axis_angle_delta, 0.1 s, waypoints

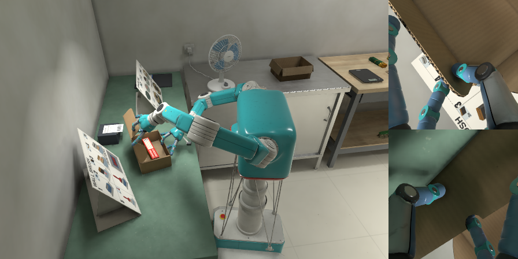R 524 -18 45, 69 39 -60, 54 28 80, 28, tips 0 -22 123, 92 0 112, 0 20 123, -96 0 108. L 622 129 259, 78 -16 -61, -62 -34 -71, 0, tips 0 7 122, 76 0 121, 0 -4 122, -76 0 122. Base. Camera 220 1138 1045, 9 -79 -60, -99 -10 -2

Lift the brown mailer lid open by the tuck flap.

right position: 0.1 0.0 0.0; rotation: -0.03 -0.02 -1.00 1.0; gripper: 3.0; thumb: 0.0 0.0 0.0; index: 0.4 0.0 -0.4; middle: 0.0 0.1 0.0; ring: 0.1 0.0 0.0
left position: -0.7 -0.3 0.1; rotation: 0.52 -0.84 0.15 0.9; thumb: 0.0 -1.2 -0.7; index: 0.0 0.0 0.0; middle: 0.0 1.9 -1.4; ring: -0.1 0.0 0.0
base: 0.0 0.0 0.0
